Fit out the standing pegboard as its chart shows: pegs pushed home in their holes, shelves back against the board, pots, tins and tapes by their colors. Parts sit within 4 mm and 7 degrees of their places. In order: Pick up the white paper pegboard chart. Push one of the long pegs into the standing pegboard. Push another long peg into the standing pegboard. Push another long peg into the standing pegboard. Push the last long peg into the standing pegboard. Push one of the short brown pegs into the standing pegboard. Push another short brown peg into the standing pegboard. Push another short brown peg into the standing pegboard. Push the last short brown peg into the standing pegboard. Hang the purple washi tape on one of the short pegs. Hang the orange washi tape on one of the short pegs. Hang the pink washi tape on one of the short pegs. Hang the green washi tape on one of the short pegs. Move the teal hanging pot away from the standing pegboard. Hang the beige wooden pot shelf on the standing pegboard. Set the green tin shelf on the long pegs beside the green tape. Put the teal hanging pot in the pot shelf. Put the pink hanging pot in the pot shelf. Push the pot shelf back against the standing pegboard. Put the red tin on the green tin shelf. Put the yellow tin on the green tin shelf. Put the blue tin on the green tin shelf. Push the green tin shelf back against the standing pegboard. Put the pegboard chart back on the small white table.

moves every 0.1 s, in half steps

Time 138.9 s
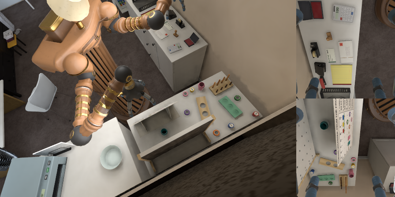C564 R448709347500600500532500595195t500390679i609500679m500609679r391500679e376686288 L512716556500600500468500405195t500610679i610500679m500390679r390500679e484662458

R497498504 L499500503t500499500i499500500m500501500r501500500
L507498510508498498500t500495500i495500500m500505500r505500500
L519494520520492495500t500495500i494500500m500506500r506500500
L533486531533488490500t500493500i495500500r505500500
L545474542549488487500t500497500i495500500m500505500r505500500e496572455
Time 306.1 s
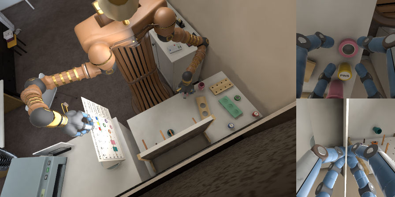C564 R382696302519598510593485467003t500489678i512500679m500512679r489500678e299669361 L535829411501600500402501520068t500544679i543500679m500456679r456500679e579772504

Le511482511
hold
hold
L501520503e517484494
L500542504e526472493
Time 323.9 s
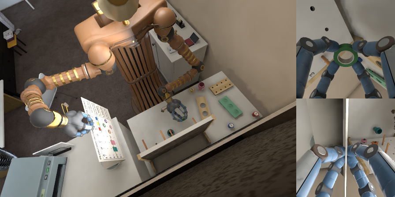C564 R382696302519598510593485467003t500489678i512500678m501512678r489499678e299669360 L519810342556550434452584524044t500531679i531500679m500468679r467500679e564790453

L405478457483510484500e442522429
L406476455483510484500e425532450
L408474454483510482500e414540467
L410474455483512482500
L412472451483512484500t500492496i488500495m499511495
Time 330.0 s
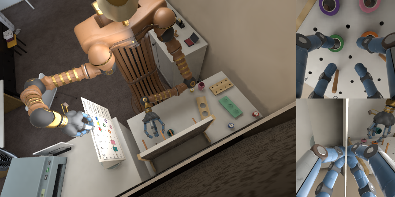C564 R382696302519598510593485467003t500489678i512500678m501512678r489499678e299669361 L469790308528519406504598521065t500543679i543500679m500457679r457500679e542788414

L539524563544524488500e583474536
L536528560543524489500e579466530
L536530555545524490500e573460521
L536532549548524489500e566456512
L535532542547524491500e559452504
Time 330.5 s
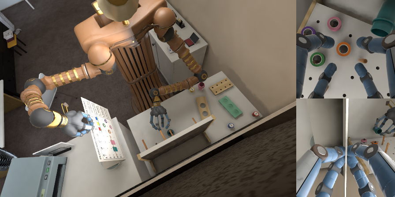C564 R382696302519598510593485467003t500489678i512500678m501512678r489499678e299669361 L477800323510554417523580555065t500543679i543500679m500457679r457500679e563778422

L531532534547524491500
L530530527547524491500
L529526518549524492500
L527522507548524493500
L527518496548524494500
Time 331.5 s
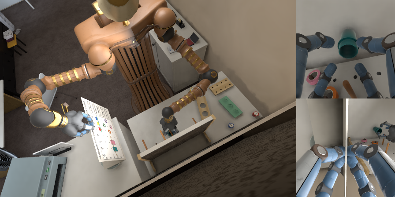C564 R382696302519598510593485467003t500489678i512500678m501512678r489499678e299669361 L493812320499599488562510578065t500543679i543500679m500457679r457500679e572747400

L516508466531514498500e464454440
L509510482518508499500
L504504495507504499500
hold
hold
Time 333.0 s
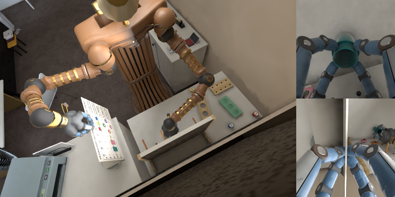C564 R382696302519598510593485467003t500489678i512500678m501512678r489499678e299669361 L494824316500600500566500575050t500534679i534500679m500465679r464500679e565746393

Lt500495500i494500500m500505500r505500500
Lt500495500i494500500m500505500r505500500
Lt500498499i497500498m500503499r503500499
Lt500496498i492500496m500507497r507500497
Lt500494496i490500494m500510495r510500495
Lt500494497i490500496m501509496
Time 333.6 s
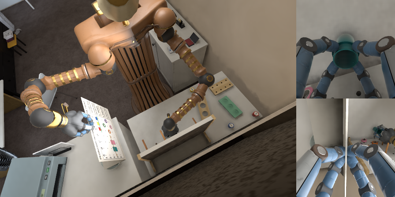C564 R382696302519598510593485467003t500489678i512500678m501512678r489499678e299669361 L494824316500600500566500575045t500532679i531500679m499467679r467500679e565746393

Lr509500496
hold
hold
Rt501516490i480489487m489482488r522505485
Rt501516490 L500496504
Rt501516490 L500480504
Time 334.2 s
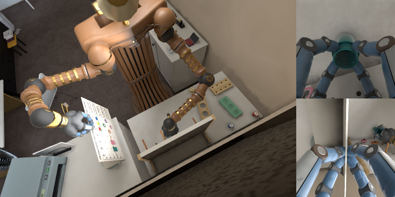C564 R382696302519598510593485467003t500489678i512500678m500512678r489499678e299669361 L494823316500600500566500575044t500532678i531500679m500468679r467500679e565746393

Rt501516490 L500466504e505480493
Rt501516490 L500468517
Rt501516490 L498478536
Rt501516490 L491488565501498498500
Rt501516490 L483496590
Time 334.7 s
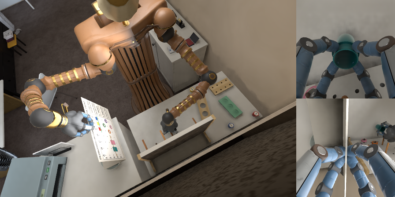C564 R382696302519598510593485467003t500489678i512500678m500512678r489499678e299669361 L492817326501600500566500575044t500532678i531500679m500468679r467500679e569744396

Rt501516490 L468500599e517516526
Rt501516490 L460502594e508516518
Rt501516490 L463512569e499522513
Rt501516490 L474520543501502503500e494522509
Rt501516490 L489516521
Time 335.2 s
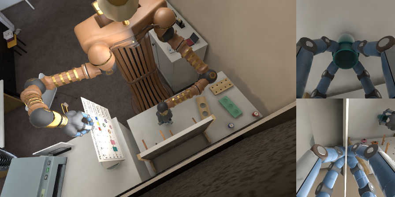C564 R382696302519598510593485467003t500489678i512500678m500512678r489499678e299669361 L484820345500600499566501575044t500532678i531500679m500468679r467500679e572749402

Rt501516490
Rt501516490
Rt501516490
Rt501516490
Rt501516490 L498506504
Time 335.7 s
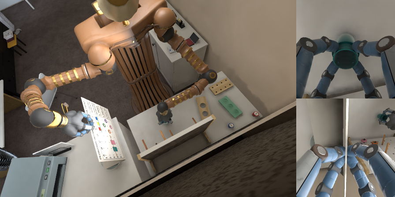C564 R382696302519598510593485467003t500489678i512500678m500512678r489499678e299669361 L484821345500600500566500575044t500532678i531500679m500468679r467500679e572750402

Rt501516490 L498512504
Rt501516490 L500514504
Rt501516490 L501512503
Rt501516490 L501506503497500501500
Rt501516490
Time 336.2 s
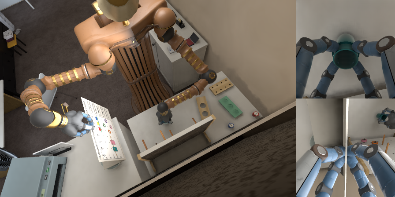C564 R382696302519598510593485467003t500489678i512500678m500512678r489499678e299669361 L484824345499600499566501575044t500532678i531500679m500468679r467500679e571752403

Rt501516490
Rt501516490 Li491501496r508499496
Rt501516490 Lt500496498i493501497m500506497r506499497
Rt501516490 Lt500499499i498500499m500502499r502500499
Rt501516490 Lt500501500i501500500m500499500r500500501
Rt501516490 Lt500501500i501500500m500499500r499500500
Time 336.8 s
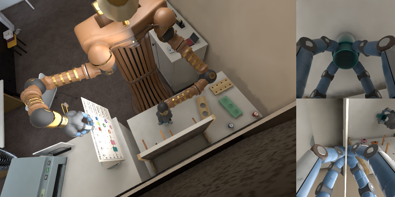C564 R382696302519598510593485467003t500489678i512500678m500512678r489499678e299669361 L484824345499600499566501575046t500532678i532500679m500467679r466500679e572752403

Rt501516490 Lt500502500i502500500m500498500r498500500
Rt501516490 Lt500503500i502500500m500498500r498500500
Rt501516490 Lt500506500i507500500m500495500r494500500
Rt501516490 Lr495500500
Rt501516490
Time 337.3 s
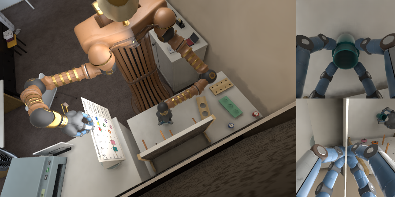C564 R382696302519598510593485467003t500489678i512500678m500512678r489499678e299669361 L484824345499600499566501575058t500539678i539500679m500462679r461500679e572752403

Rt501516490 Lr499500500
Rt501516490 Lm500499500
Rt501516490
Rt501516490 L501496503
Rt501516490 L501478503
Rt501516490 L501458503500498500500
Rt501516490 L503450503500494500500
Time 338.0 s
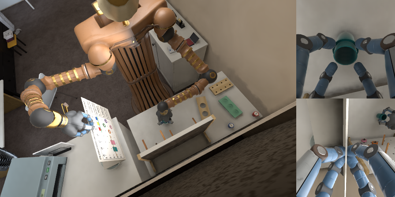C564 R382696302519598510593485467003t500489678i512500678m500512678r489499678e299669361 L484819345499600499566501575059t500539678i540500679m500460679r460500679e572750403

Rt501516490 L510450508501486498500e509480495
Rt501516490 L534464527503472499500e524492521
Rt501516490 L560480544503456499500i498500499m500501499r501500499e540510555
Rt501516491 L580498552502448501500i499500500m500501500r501500500e549522580
Rt501516491 L592508555502446501500e549524593
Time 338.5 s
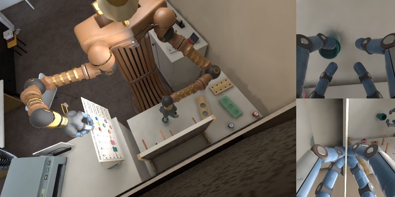C564 R382696302519598510593485467003t500489678i512500678m500512678r489499678e299669361 L496812353500600500539500592059t500539678i539500679m500461678r461500678e581750414

Rt501516490 L596516550503446499500e545526598
Rt501516490 L599518544503448499500e536522597
Rt501516490 L599522538503448499500e530520596
Rt501516490 L601522532501446498500i499500500e525518594
Rt501516490 L603522529501446498500t500499500e518518589
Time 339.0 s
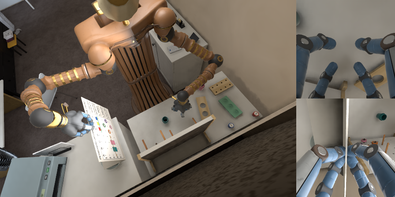C564 R382696302519598510593485467003t500489679i512500678m500512678r489499678e299669361 L523817364500600501489499599058t500539678i539500679m500461679r461500679e591757442

Rt501516490 L602522524501446498500e510516582
Rt501516490 L605522517501446498500e505514573
Rt501516490 L605522512501446498500e502514565
Rt501516490 L602524509501446498500e497516555
Rt501516490 L597524507499448497500e495516545
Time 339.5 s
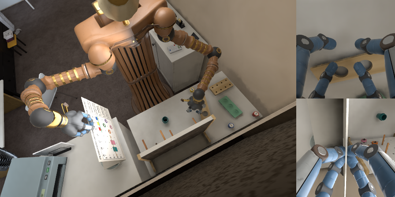C564 R382696302519598510593485467003t500489679i512500678m500512678r489499678e299669361 L551824368499600501440499580057t500538678i538500679m500461679r461500679e592761463

Rt501516490 L574526504499456497500e492518531
Rt501516490 L547526502498466499500e489518517
Rt501516490 L522516500498482499500
Rt501516490
Rt501516490 L499498502499500497500
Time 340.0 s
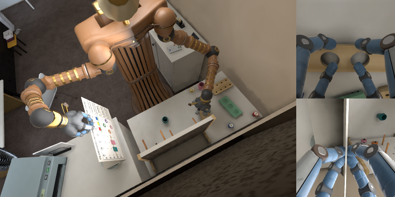C564 R382696302519598510593485467003t500489679i512500678m500512678r489499678e299669361 L563829368499600500422499562057t500538678i538500679m500461679r461500679e590765468

Rt501516490
Rt501516490 L499502502
Rt501516490 L501520503
Rt501516490 L501540503
Rt501516490 L501544503
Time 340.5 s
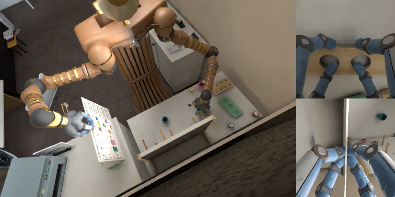C564 R382696302519598510593485467003t500489679i512500678m500512678r489499678e299669361 L563833368500600500422500562057t500538678i538500679m500461679r461500679e589767469

Rt501516490 L501538503t500498501i497500500m500503500r503500500
Rt501516490 L501522503t500496500i495500500m500505500r505500500
Rt501516490 Lt500495500i494500500r505500500
Rt501516490 Lt500495500i494500500m500505500r505500500
Rt501516490 Lt500495500i494500500m500505500r505500500
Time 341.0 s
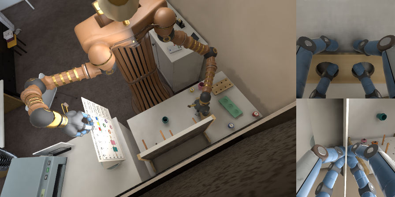C564 R382696302519598510593485467003t500489679i512500678m500512678r489499678e299669361 L563839368500600500422500562048t500533679i533500679m500466679r466500679e588769469

Rt501516490r522506485 Lt500495500i494500500m500501500r505500500
Rt501516490 Lt500495500i494500500m500499500r502500500
Rt501516490 Lt500495500i494500499r500500499
Rt501516490 Lt500495500i494500499
Rt501516490 Lt500495500i494500500
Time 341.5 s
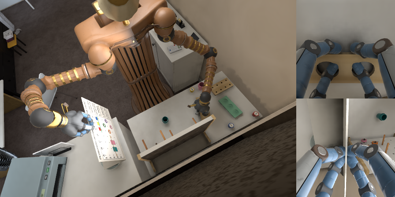C564 R382696302519598510593485467003t500489679i512500678m500512678r489500678e299669361 L563839368500600500422500562040t500525679i524500679m500466679r468500679e588769469

Rt501516490 Lt500495500i495500500
Rt501516490 Lt500495500i501500500
Rt501516490 Lt500495500
Rt501516490 Lt500495500
Rt501516490 Lt500498498i494500498m500505498r504500498
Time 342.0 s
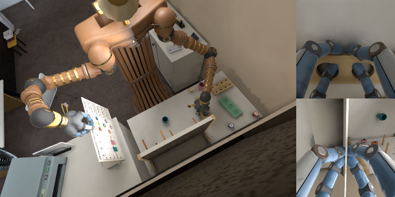C564 R382696302519598510593485467003t500489679i512500678m500512678r489500678e299669361 L563839368500600500422500562033t500518679i523500679m500466679r468500679e588769469

Rt501516490 Lt500496497i489500496m500510496r509500497
Rt501516490 Lt500494496i486500494m500513495r513500495
Rt501516490 Lt500493496m499512495
Rt501516490 Li493498496
Rt501516490 Li494497497m498511495r511501495
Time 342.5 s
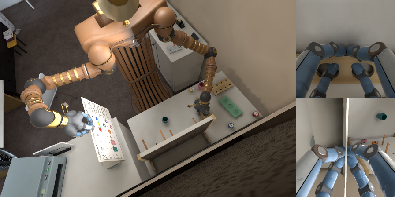C564 R382696302519598510593485467003t500489679i512500678m500512678r489500678e299669361 L563839368500600500422500562029t500517677i515502676m501468678r470500678e588769469

Rt501516490 Lt500495497r512501495
Rt501516490
Rt501516490
Rt501516490
Rt501516490 Li495496497m497511495
Rt501516490
Rt501516490
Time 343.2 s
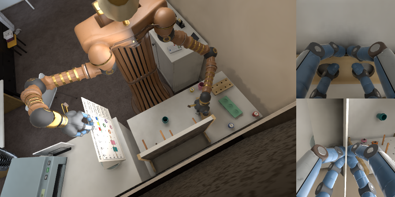C564 R382696302519598510593485467003t500489679i512500678m500512678r489500678e299669361 L563839368500600500422500562029t500517677i515501676m500469678r470500678e588769469

Rt501516490 Lr512502494
Rt501516490 Lt499494497i493495497m497513495r514502494
Rt501516490 Lt499493496i492495496m497515494r516502493
Rt501516490m489482489 Lt499495498i496496498m498511496r513501495
Rt501516490 Lt499495497i495496497m498512495r514501494
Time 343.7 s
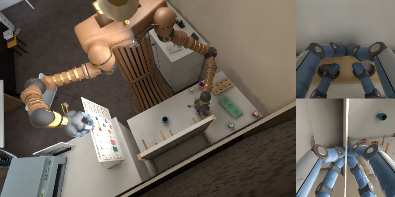C564 R382696302519598510593485467003t500489679i512500678m500512679r489500678e299669361 L563839368500600500422500562029t500517678i515501676m499469678r470501678e588769469

Rt501516490 L499496502t499493497i493496497m498514494r515501493
Rt501516489 L499482502t499495497i496496498m498511495r513501494
Rt501516489 L499468502500502500500t499495498e511484494
Rt501516490 L490464503498510499500t499495498m499512495e516480493
Rt501516490 L478462502496522498500t499495497m499513494r515500493
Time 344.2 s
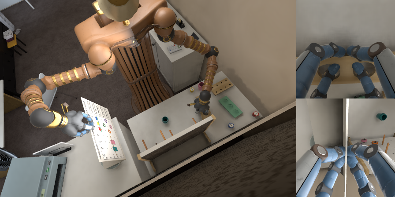C564 R382697302519598510593485467003t500489678i512500678m500512679r489499678e299669361 L561833368501600499425501567029t500517678i515501677m498469678r470501678e590766469

Rt501516490 L449462503496534498500t499493496i494496496m499514493r516500492
Rt501516490 L424460506496542498500t499492495i492496495m499516492r518500491
Rt501516490m489482488 L414456510496546498500t499492495i492496495m499517492
Rt501516490 L414450510496546498500t498492496r517500492e513474462
Rt501516490 L416444509498544499500t498493496i493496496e513470451
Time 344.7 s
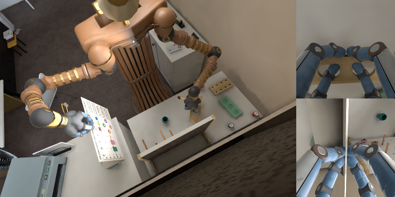C564 R382696302519598510593485467003t500489678i512500678m500512679r489499678e299669361 L540820369502600495458505591028t500516677i514501676m498469678r470501678e593761463

Rt501516490 L422438505498544499500t498493496m500517492r517500491e511468442
Rt501516490 L427432494498544499500t498493496
Rt501516490 L434428482501544498500t498493496
Rt501516490 L443428466503542499500t498493496
Rt501516490 L453430451503538499500t498493496
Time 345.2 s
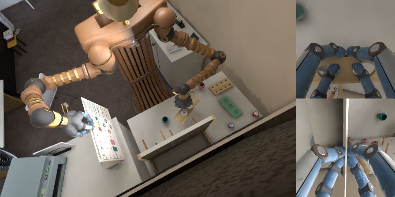C564 R382696302519598510593485467003t500489678i512500678m500512679r489499678e299669361 L522802364501600495498505600028t500516677i514501676m499469678r470501678e594751442

Rt501516490 L463436436501534498500t498493496i494496497e490448403
Rt501516490 L472444426500532500500t498493496r518500491e484446407
Rt501516490 L482456417502528501500t498493496e479452414
Rt501516490 L488468411503524499500t498493496e475452417
Rt501516490 L494484409501522498500t498493497e480432423
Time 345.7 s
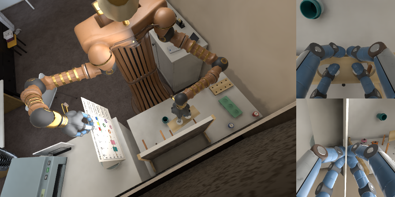C564 R382696302519598510593485467003t500489678i512500678m500512679r489499678e299669361 L516790341501600497525502597028t500516677i515501676m499469678r470501678e589737417

Rt501516490 L496498414498518499500t498494497e479442435
Rt501516490 L500512442498510499500t498493496e482476460
Rt501516490 L502520475498504499500t498493496
Rt501516490 L504514495t498493496
Rt501516490 Lt498494496
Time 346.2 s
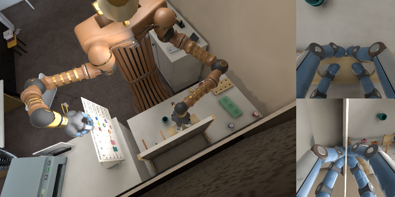C564 R382696302519598510593485467003t500489678i512500678m500512679r489499678e299669361 L515793329502600498532502595028t500516677i515501676m499469678r470501678e586730407

Rt501516490 L501498503t498494496
Rt501516490 Lt498494497
Rt501516490 Lt498494497i494495497m499517492
Rt501516490 Lt498494497
Rt502516490 L500502506496504500500t498493497
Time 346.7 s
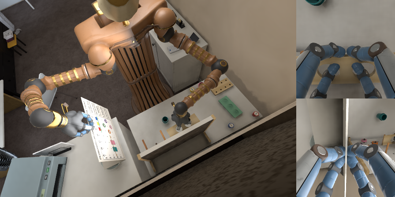C564 R382697302519598510593485467003t500489678i512500678m500512679r489499678e299669361 L515793329502600497532503595028t500516677i515501676m499469678r470501678e586730407

Rt502516490 L500510511490508498500t498493497
Rt502516490 L500516511491508496500t498493497
Rt502516490 L500516506494506498500t498494496
Rt502516490 L498516504t498494496
Rt502516490 L501516503t498494496
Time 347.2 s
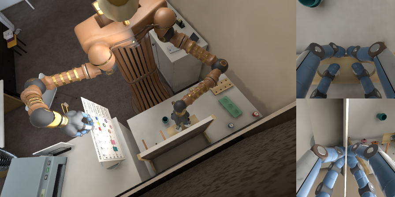C564 R382696302519598510593485467003t500489678i512500678m500512679r489499678e299669361 L515798330503600491538507592028t500516677i515500676m499469678r470501678e587733410

Rt502516490 L501512503t498494497i495495497r518499491
Rt502516490 Lt498494497
Rt502516490 Lt498494497
Rt502516490 Lt498494497
Rt502516490 Lt498494497
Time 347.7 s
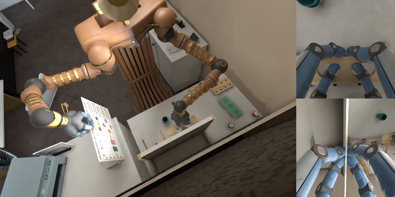C564 R382696302519598510593485467003t500489678i512500678m500512679r489499678e299669361 L515799330503600491537507592028t500516677i515500676m499469678r470501677e587734410

Rt502516490 L501500503t499497498i497498499m499509496r509500496
Rt502516490 Lt500500499i499500500m500501500r501500500
Rt502516490 Lt500501500i501500500m500499500r499500500
Rt502516490 Lt500502500i502499500m500498500r499500500
Rt502516490 Lt500502500i503499499r498500499
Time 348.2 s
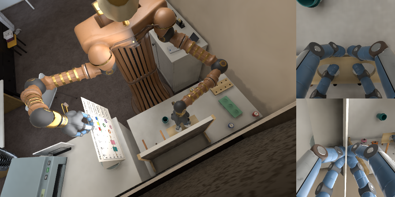C564 R382696302519598510593485467003t500489678i512500678m500512679r489499678e299669361 L515799330503600491537507592033t500518677i516501676m499466679r468501678e587734410

Rt502516490 Lt500503500i503499500m500498500
Rt502516490 Lt500515501i516499501m501491500r491500500
Rt502516490 Lt500518501i518500502m501487500r486499501
Rt502516490 Lt500514501i516500502m501491500r490499501
Rt502516490 Lt500506501i509500502m501497500r497499501
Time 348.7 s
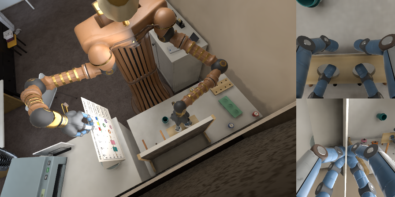C564 R382696302519598510593485467003t500489678i512500678m500512679r489499678e299669361 L515799330503600491537507592062t500537678i534500678m500455679r456500678e587734410

Rt502516490 L500488504m500502500r502500500
Rt502516490 L501468503m500504500r504500500
Rt502516490 L505456504500504500500t500503500i504500500m500502500r501500500
Rt502516490 L511454509499510502500m500502500r502500500e513470505
Rt502516490 L531464524497516501500t500507500i508500500m500496500r496500500
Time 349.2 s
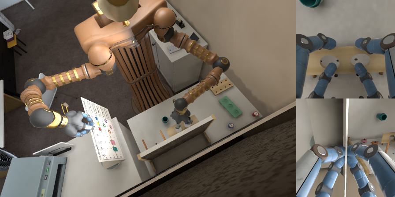C564 R382696302519598510593485467003t500489678i512500678m500512679r489499678e299669361 L517790331502600491542508590062t500540679i540500678m500458678r459500678e588729411

Rt502516490 L561474540497524501500t500506500
Rt502516490 L580484552497530503500t500505500i506500500r495500500
Rt502516490 L590492556497530503500t500506500i506500500m500495500r494500500e549492598
Rt502516490 L592500555499530502500i505500500m500495500e543490597
Rt502516490 L592506550500530500500t500507500i507500500m500493500r493500500e533496593
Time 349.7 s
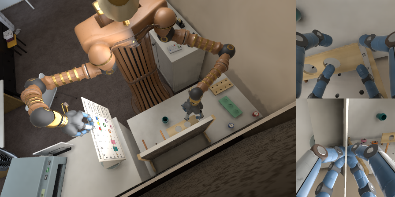C564 R382696302519598510593485467003t500489678i512500678m500512679r489499678e299669361 L539788345498599488565511575079t500549679i549500679m500451679r451500678e601726435

Rt502516490 L591510548500528500500t500504500r496500500e529496594
Rt502516490 L593514548500528500500t500506500i507500500m500494500r494500500
Rt502516490 L593518546500528500500
Rt502516490 L594524545500530500500t500506500i506500500m500494500r493500500
Rt502516490 L593526542499530497500r495500500e508496570
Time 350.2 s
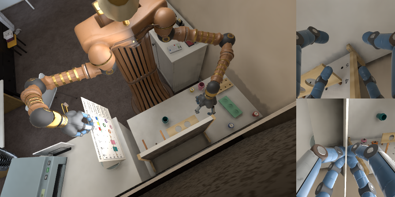C564 R382696302519598510593485467003t500489678i512500678m500512679r489499678e299669361 L565793357494599488584511553095t500558679i558500679m500443679r443500679e607727460

Rt502516490 L593528537499530497500t500506500i506500500m500493500r493500500e506494561
Rt502516490 L593532536501530498500m500495500r496500500e502498553
Rt502516490 L592536533501530498500t500507500i507500500m500493500r493500500e501498541
Rt502516490 L591538530501530496500t500504500i504500500m500496500r496500500
Rt502516490 L592540529501530496500t500507500i507500500m500493500r493500500
